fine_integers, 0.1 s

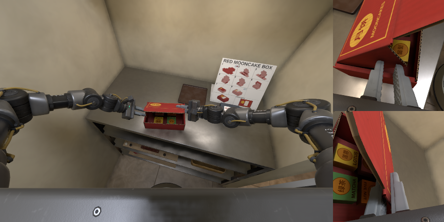R 576 -70 988, 46 81 -36, 62 0 79, 8. L 557 136 967, 19 -71 -68, -96 1 -27, 16. Base. Head 0 54. Camera 123 0 1592, 58 0 -81, 0 -100 0
57614,-7044,98803,-13213,-21974,-17657,782,55703,13600,96656,17173,-19401,10114,1637,0,0,0,-8,9505

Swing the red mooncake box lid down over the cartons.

57557,-6900,98751,-13182,-21872,-17698,5,55834,13792,96936,17188,-19407,10034,1638,7,0,2,18,9487
